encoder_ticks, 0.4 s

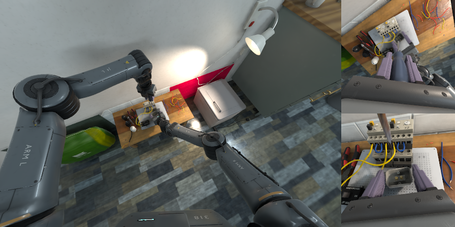R joints 46 -4 -109 40 12 -21 -97, 588 117 324, 70 43 -57, 52 -85 0, 64. L joints 95 13 -113 66 -71 12 -53, 592 116 563, 1 0 -100, -30 -95 -1, 30. Torso joints 152. Base. Head -2 67. Camera 218 -2 1181, 39 -1 -92, -4 -100 0
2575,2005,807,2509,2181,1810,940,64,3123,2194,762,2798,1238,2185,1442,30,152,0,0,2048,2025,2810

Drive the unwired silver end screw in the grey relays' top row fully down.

2582,2020,808,2541,2178,1794,938,64,3127,2166,763,2721,1224,2212,2003,0,151,0,0,2048,2025,2810
